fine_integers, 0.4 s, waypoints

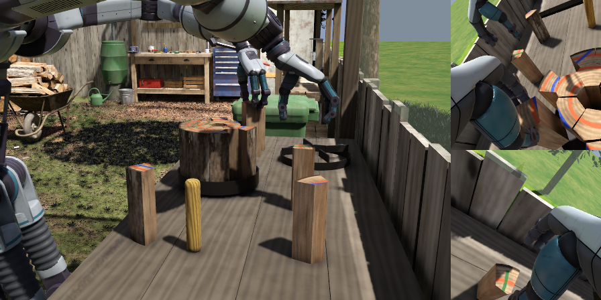R 802 -86 1118, 0 0 -100, 98 -22 0, 92, tips 21 2 153, 30 114 155, 6 115 154. L 681 184 1111, 2 3 -100, -43 90 2, 44, tips 21 -24 153, 29 -88 155, 6 -90 155. Base. Camera 563 -1286 1344, 2 97 -26, 100 -2 -1
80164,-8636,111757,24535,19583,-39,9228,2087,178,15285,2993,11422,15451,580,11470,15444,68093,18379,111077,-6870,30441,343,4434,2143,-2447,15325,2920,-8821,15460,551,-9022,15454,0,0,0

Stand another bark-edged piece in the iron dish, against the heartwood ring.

80155,-8629,111830,24535,19585,-21,9213,2089,156,15281,2991,11440,15450,582,11488,15445,68069,17776,110221,-6739,30479,314,2981,2464,-5949,14320,2897,-6336,14757,591,-7742,15087,19,-1,1
